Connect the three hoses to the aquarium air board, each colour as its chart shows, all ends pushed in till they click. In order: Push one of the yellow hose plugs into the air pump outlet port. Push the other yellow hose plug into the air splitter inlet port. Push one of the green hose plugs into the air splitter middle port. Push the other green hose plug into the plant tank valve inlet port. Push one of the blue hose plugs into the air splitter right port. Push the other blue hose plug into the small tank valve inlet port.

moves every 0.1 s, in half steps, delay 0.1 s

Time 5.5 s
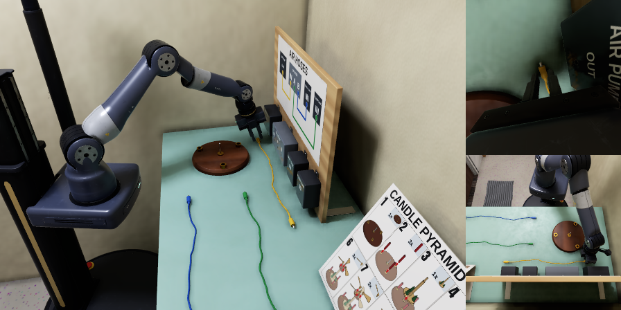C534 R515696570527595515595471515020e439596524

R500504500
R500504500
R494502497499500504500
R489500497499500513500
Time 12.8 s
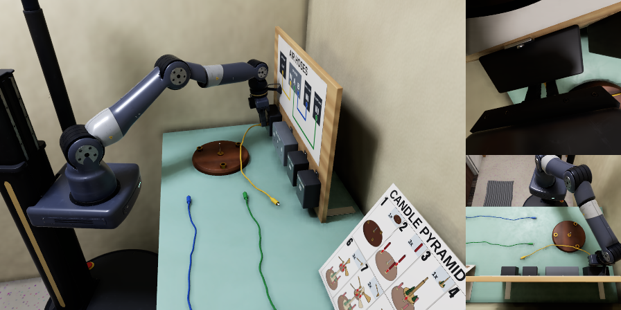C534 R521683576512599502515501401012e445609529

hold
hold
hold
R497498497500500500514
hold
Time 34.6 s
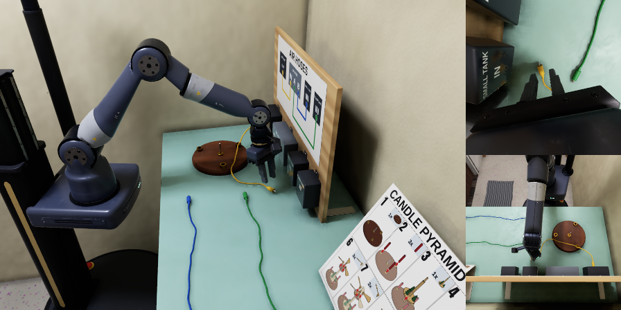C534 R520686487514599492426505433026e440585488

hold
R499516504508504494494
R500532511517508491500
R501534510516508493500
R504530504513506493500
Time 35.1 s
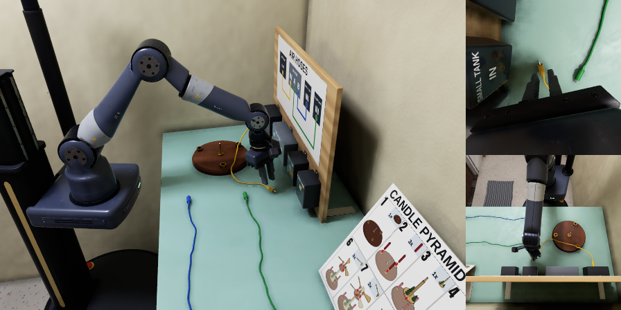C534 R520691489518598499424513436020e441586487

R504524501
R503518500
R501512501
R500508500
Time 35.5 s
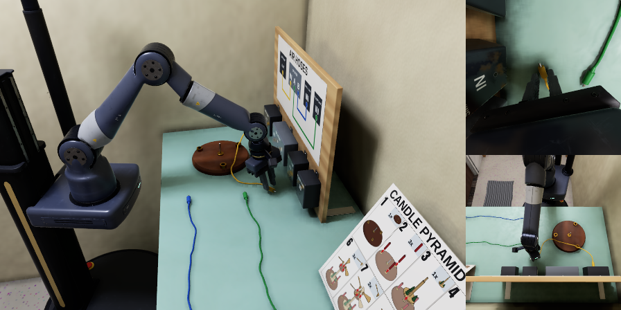C534 R522696490520598502423517439020e443588486

R500504500
R499504499
hold
hold
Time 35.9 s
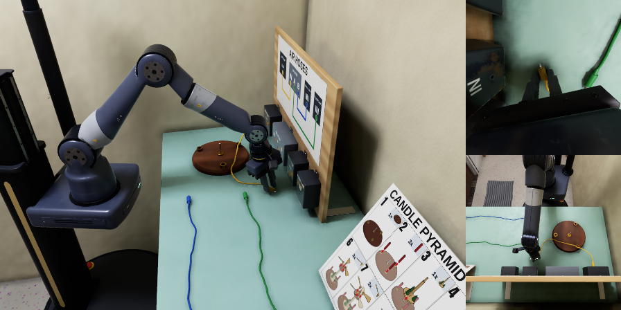C534 R522697490520598502423517439020e443588486

R497498500500500500480
hold
hold
hold
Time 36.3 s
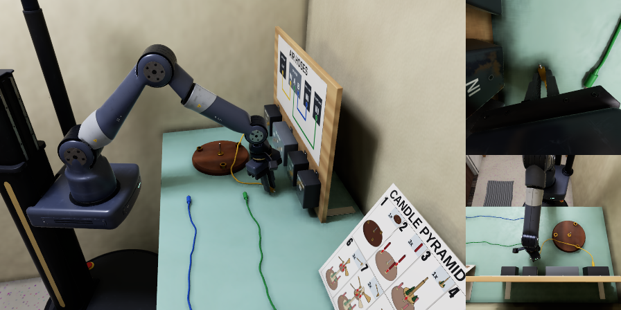C534 R522697490520598502423517439012e443588486

hold
hold
R499498499500500500514
hold
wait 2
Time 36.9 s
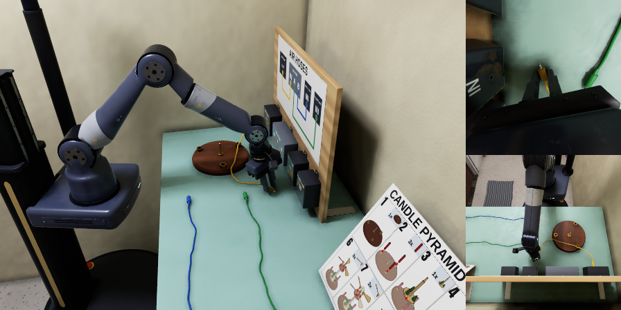C534 R522697490520598502423517439026e443588486

R500500500496500499500
R500500500486500500500
R499500499476502501500
R499500499473502501500
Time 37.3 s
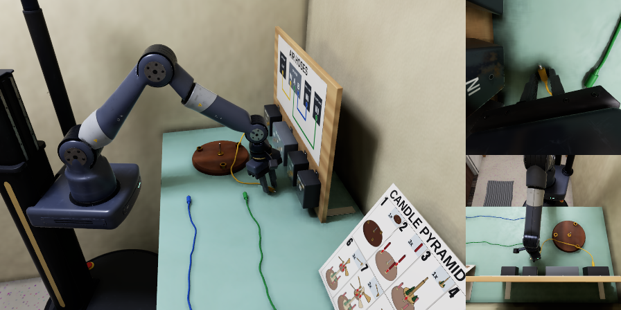C534 R522698490520598495423512438026e444589489

R499502499475502500500
R499502499477500500500
R499502499486500500500
hold
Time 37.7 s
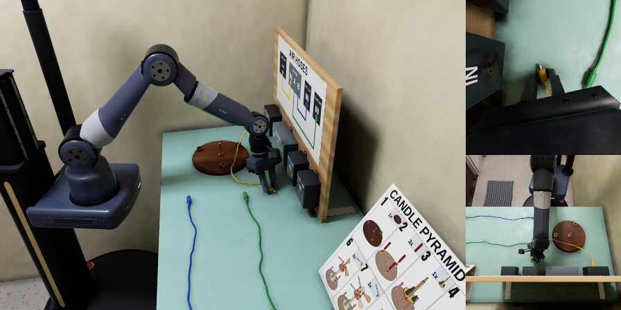C534 R522698490519595477422501437026e445591494

R499498499
hold
hold
R499498499500500500474
hold
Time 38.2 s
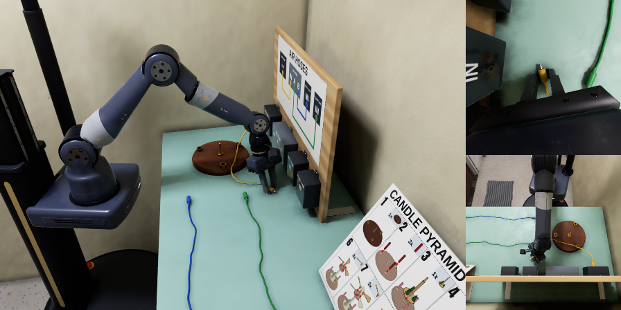C534 R522698489519595477422500437026e445591494

hold
hold
hold
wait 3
R496474504500498500500
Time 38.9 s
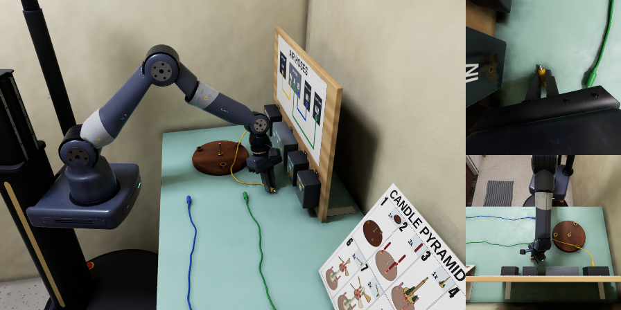C534 R522698489519595477422500437012e445591494

R494448508500492500500
R492428520501480501500
R487420533504466504500
R479420555506456506500
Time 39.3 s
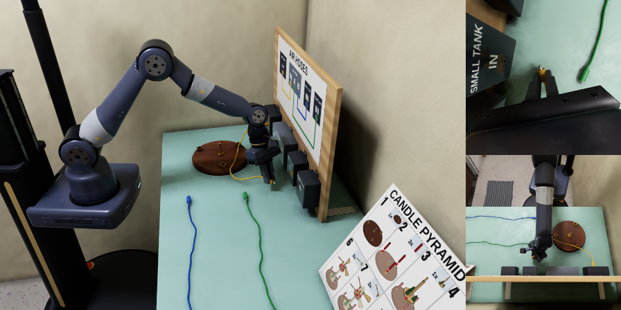C534 R521687493521596480430500429012e438583494

R472432574504454507500
R465454592504452507500
R462480600504452507500
R462496606503452508500
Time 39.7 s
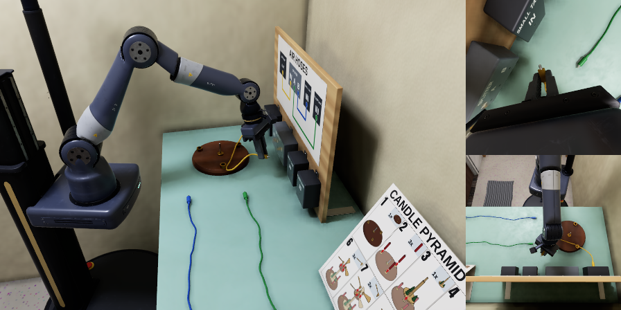C534 R514674511522597490459500409012e429577499

R465508606503452508500
R479518606503452508500
R497524599501454507500
R526526574501460507500
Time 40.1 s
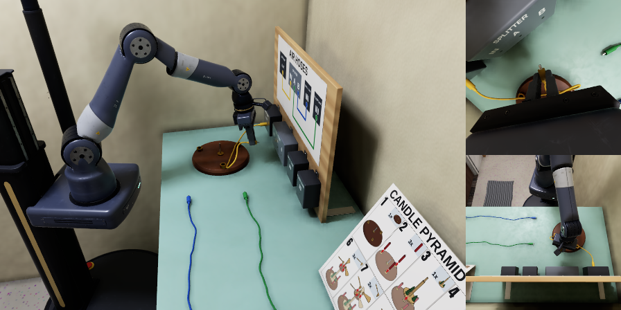C534 R509678536517599499499499400012e431580508

R547526547500468506500
R550522521500482503500
R540516508501492501500
R520506500501498499500
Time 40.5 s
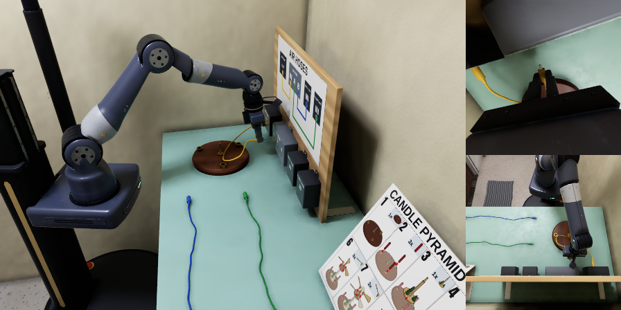C534 R518682544513599501515499401012e440591512

hold
hold
R499498499
hold
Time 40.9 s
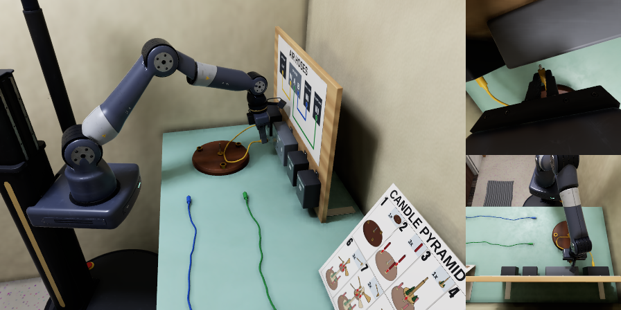C534 R520683544514599502515500401012e440591512

R503498497
R507496499
R510496499501500501500
R508498500
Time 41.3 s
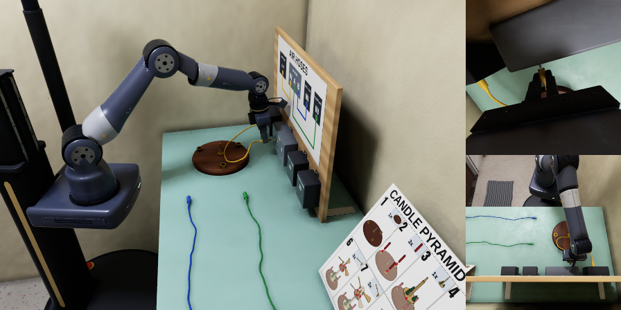C534 R522683544513599502515500401012e442592512

R507498499
R507496499
R506498500
R503498500
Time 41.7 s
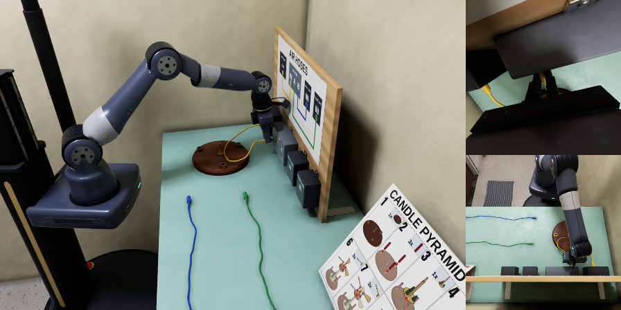C534 R523683544513599502515500401012e443594512

hold
R503498500
R503498500
R504498499
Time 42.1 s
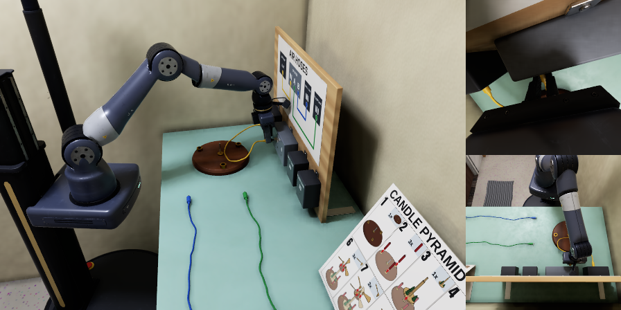C534 R524683544513599502515500401012e443595513

R504498499
R499498499
hold
hold
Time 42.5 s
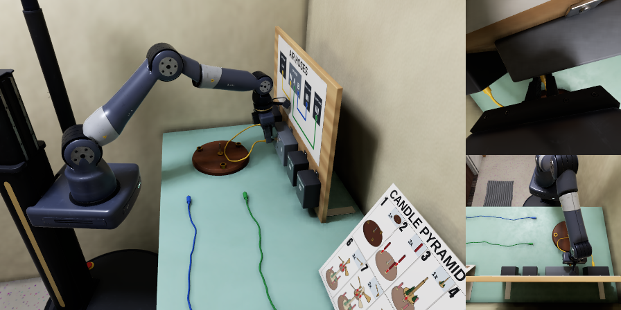C534 R524683544513599502515500401012e443594513

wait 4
R501498499
hold
R504498499
R506498500
R507498499
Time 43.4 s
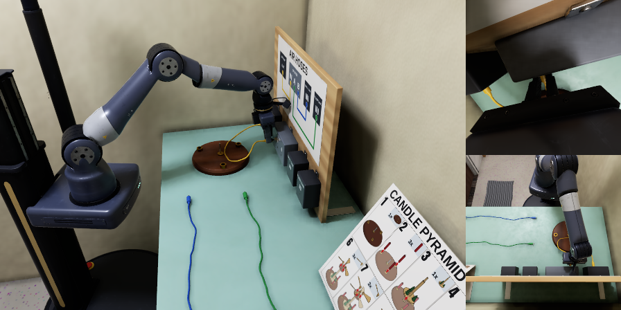C534 R524683544512599502515500401012e444595513

R508498500
R508498500
R508498500
hold
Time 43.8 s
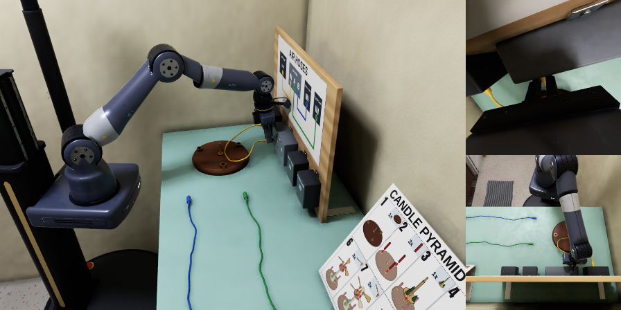C534 R524683544512599502515500401012e444596513

hold
R511498500
R514498500
R518498501
R521498501
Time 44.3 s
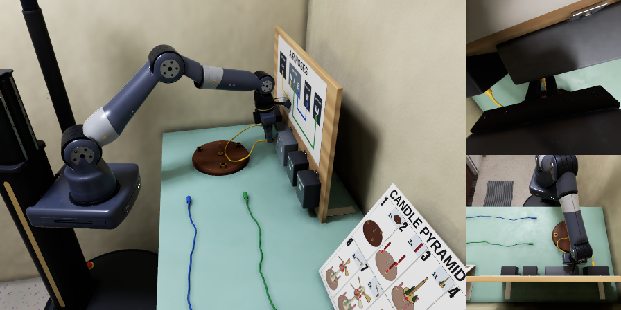C534 R525683544511599502515500401012e445597513

R518498501
R517498500
R518498501
R517498500
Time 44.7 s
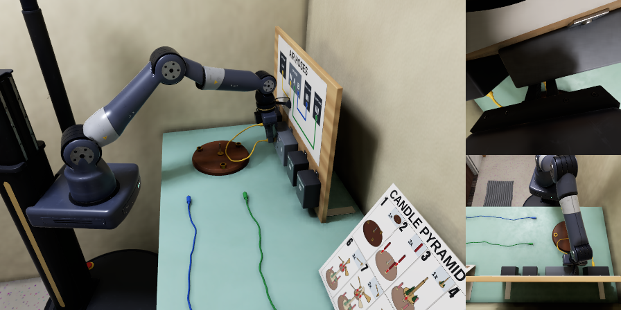C534 R526683544511599502515500401012e446598513

R511498500
R506498500
R501498499
R496498499
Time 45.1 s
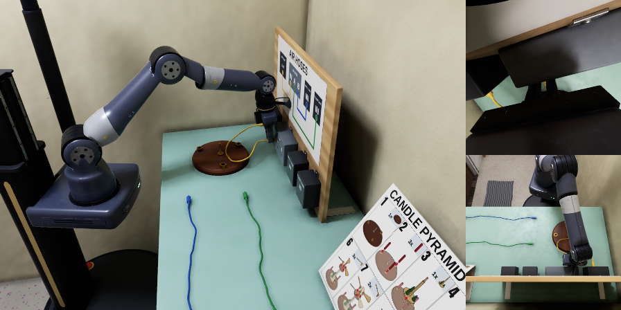C534 R526683544512599502515500401012e445596513

R494498497
hold
hold
R496496499500502500514
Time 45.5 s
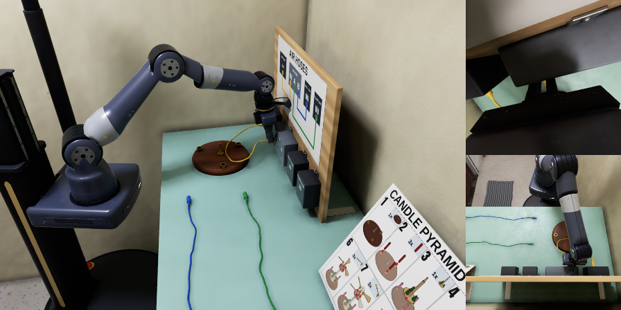C534 R526683544514599502515500401012e444596513

hold
hold
R497500497
R490488496500498500500
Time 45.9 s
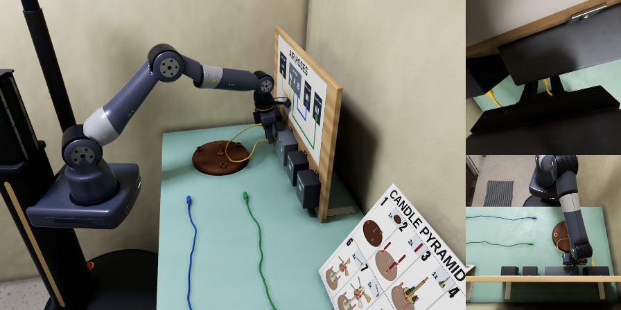C534 R525683544514599502514500401026e444595513

R479468493500496500500
R469454483500488500500
R460454466501472499500
R460460446501458499500
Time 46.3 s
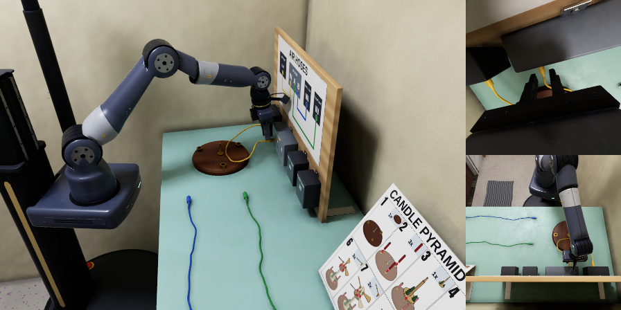C534 R519675541514599504526500403026e438587509

R465472434501452499500
R469484427501450499500
R472492424500450497500
R473498422500452497500
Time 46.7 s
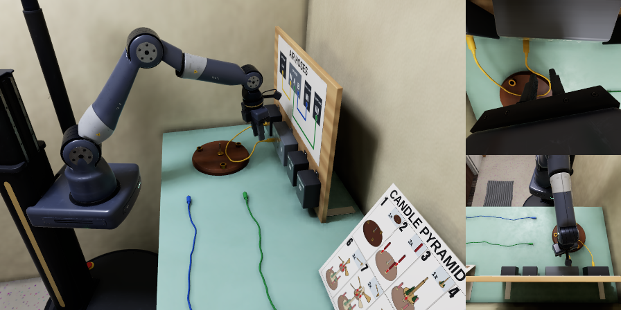C534 R513671527513599509555500417026e431578500

R476502422501452499500
R477504421501450499500
R479506419501450499500
R477510421501450499500
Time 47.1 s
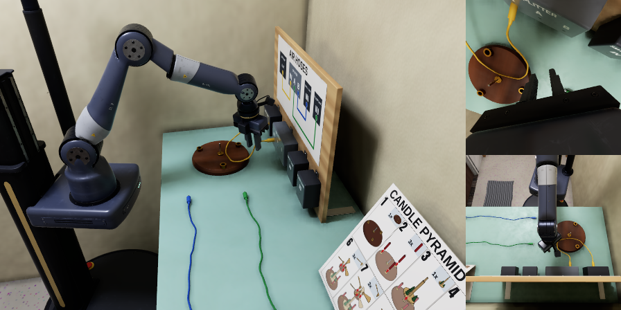C534 R508672508510598515585500447026e428575491

R476512422501450499500
R477516424500450500500
R480522424500450500500
R479530428503452500500
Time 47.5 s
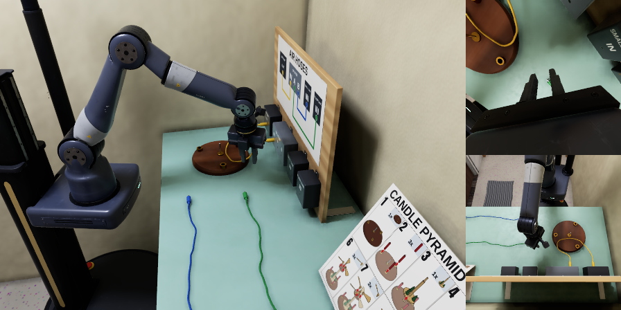C534 R504676493504598519597500478026e429576483

R480536438503454500500
R483538449501460499500
R489534463500472500500
R493524479500484500500
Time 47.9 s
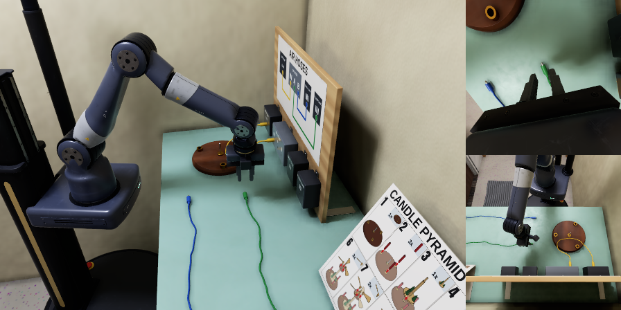C534 R500684480498598521599500511026e433579477

R496510493500492500500
hold
hold
hold
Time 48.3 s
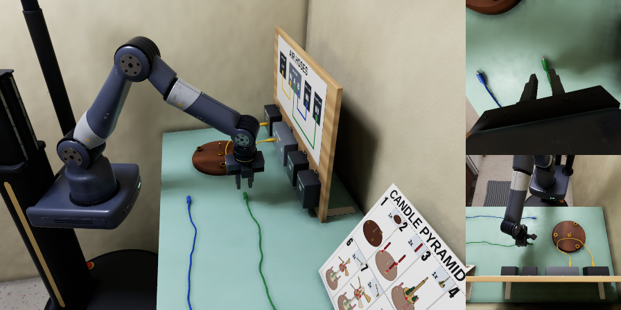C534 R500686479497598521599500515026e434580476

hold
hold
R499498501
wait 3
R503520503
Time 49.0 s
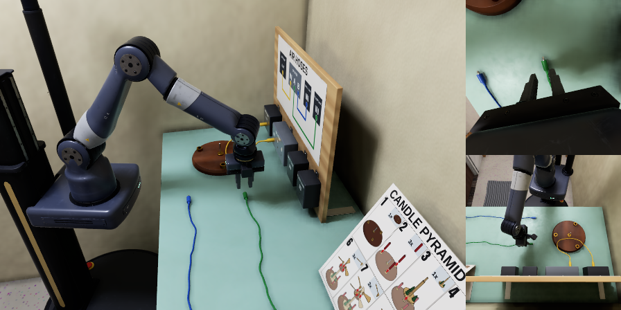C534 R500686479497598521599500515026e434580476

R504540507
R503544508499498499500
R501536507
R497526506
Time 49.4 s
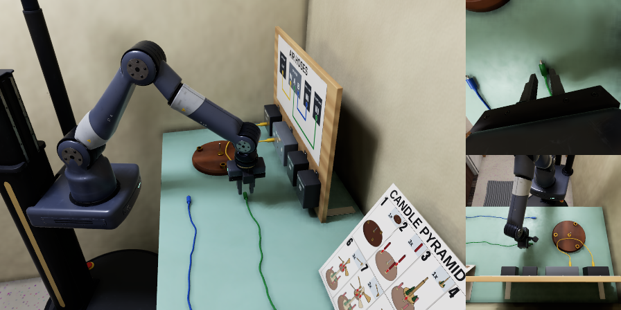C534 R501694481497598520599500516026e438584477

R497518503
R499512501
R499510501
R499506501
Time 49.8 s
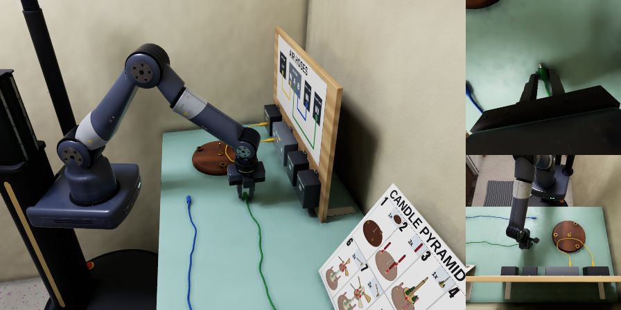C534 R501698481497598520599500516026e440585477

R497504500
R497502500
hold
hold
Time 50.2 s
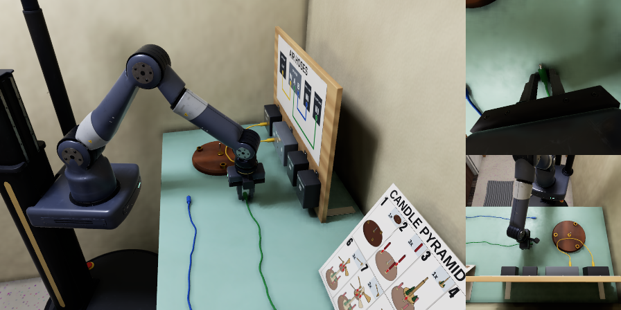C534 R501699481497598520599500516026e440586477

R499498499500500500474
hold
hold
hold
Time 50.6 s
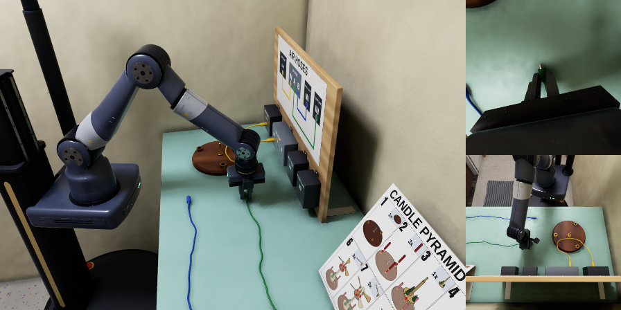C534 R501699481497598520599500516012e440586477

hold
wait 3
R499476504500504500500
R500450508500510500500
R501434516500526500500
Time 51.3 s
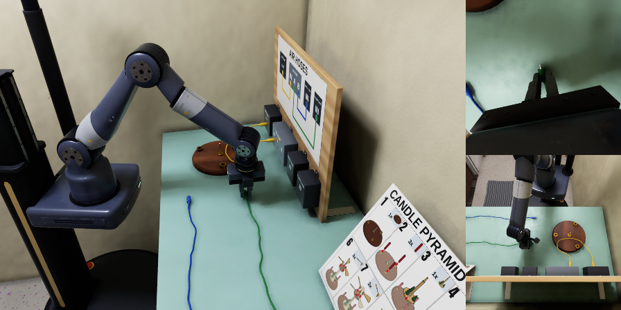C534 R501694482498598520599500512012e437583478

R501432521500542500500
R503432531500548500500
R504438541500550500500
R504450552500550500500
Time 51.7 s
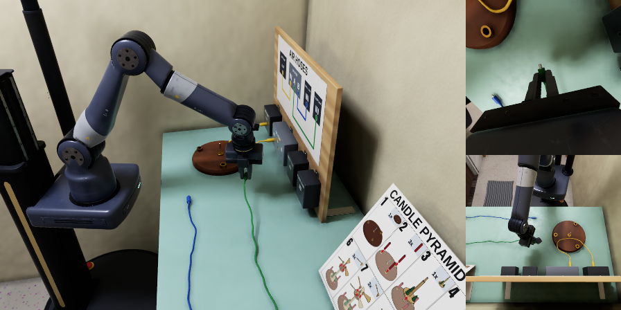C534 R502678491506598519596500472012e429576482

R504464561501550501500
R506478568501550501500
R504490572500550500500
R504498572500552500500
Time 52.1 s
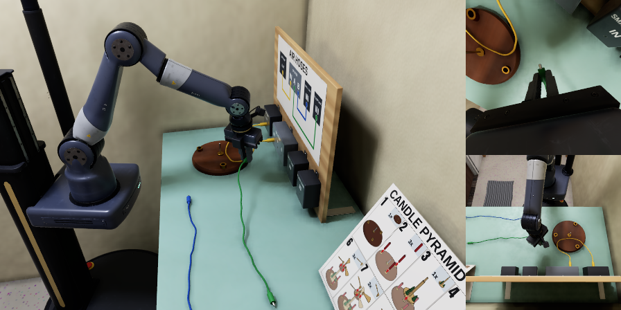C534 R503674506512598515579500438012e425573489

R507504569500550500500
R513508569500550500500
R518510566500550500500
R528514562501552501500
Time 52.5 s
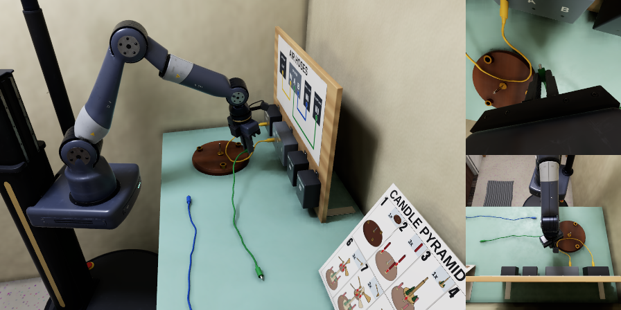C534 R506676519516598510554500416012e426575497

R538518555501550501500
R550520541501548499500
R555522527501542499500
R550518515500526500500
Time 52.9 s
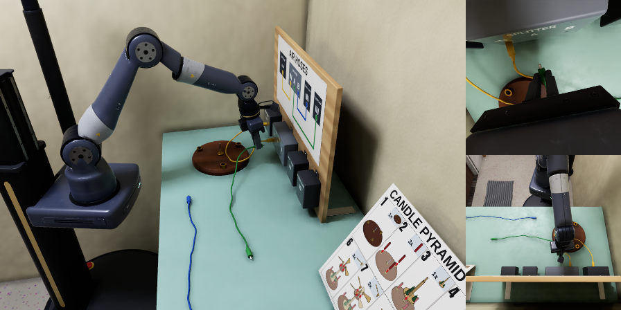C534 R518681530518598504518501402013e435583504

R537512506500510500500
R520506500
hold
R499498499
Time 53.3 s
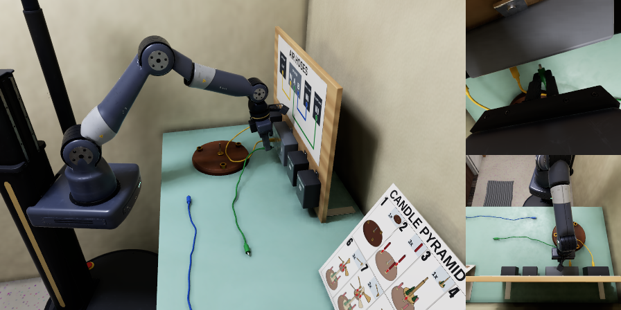C534 R522683530519598504516501401012e439587505

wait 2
R501496499
R507496499
R510498499
R507498499
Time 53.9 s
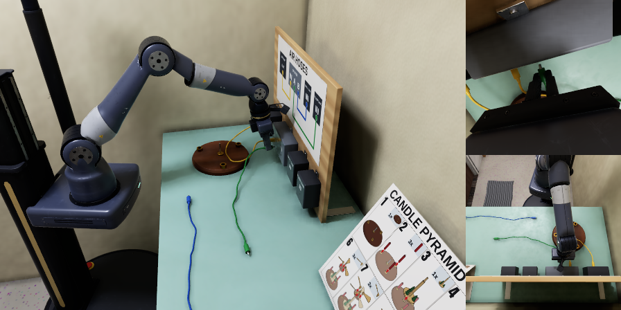C534 R524683530518598504516501401012e440588505

R508496500
R508498500
R508498500
R508498500
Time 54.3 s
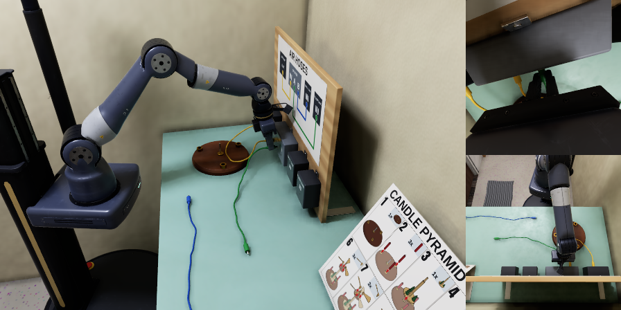C534 R525683530518598503516500401013e442590505

R513496501500500497500
R514496503
R517496503
R520496503
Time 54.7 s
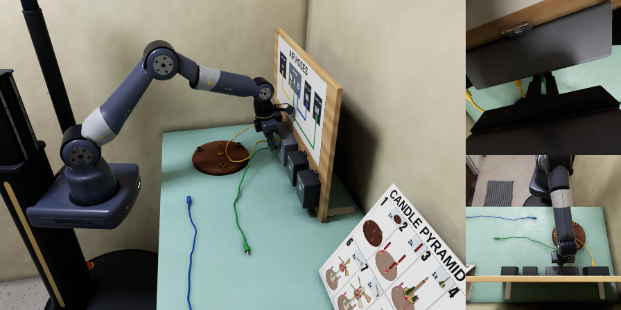C534 R526683530517599503516500401012e443591506

R524496504
R521496504
hold
hold
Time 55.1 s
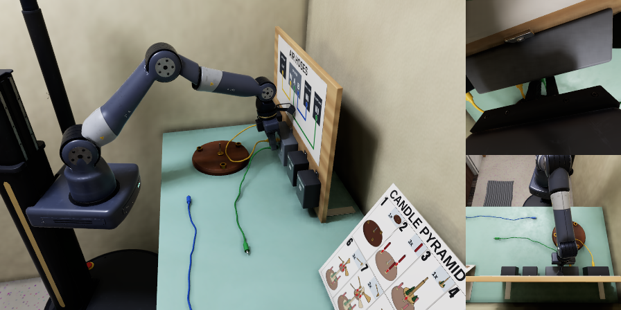C534 R527683531516599502516500401012e444593506

R514496503
R508496503
R504496501
R500496500
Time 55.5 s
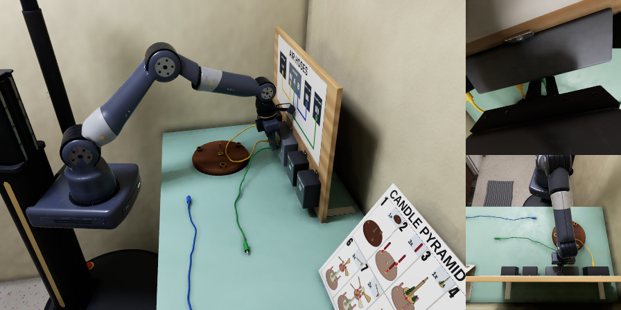C534 R527683531517598503516500401012e443592506

R497496500
hold
hold
R500494500501500499514
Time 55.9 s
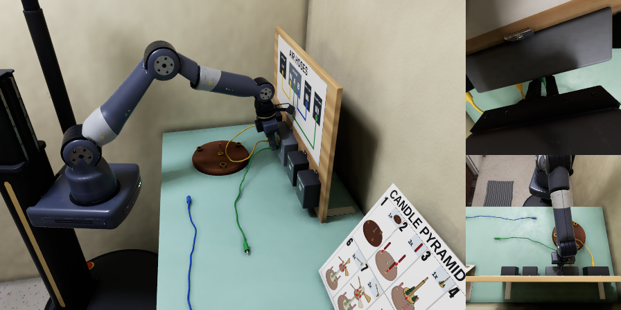C534 R528683531519598503516500401012e443591506

hold
hold
R496498499
R494496497
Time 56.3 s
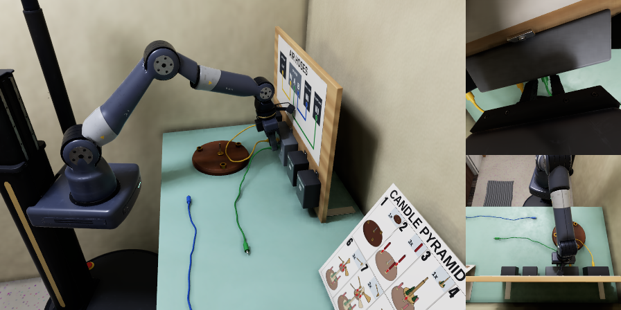C534 R528682531519598503516500401026e443591506

R484478496500502500500
R472460489500506500500
R462450465500518500500
R457454438500530500500
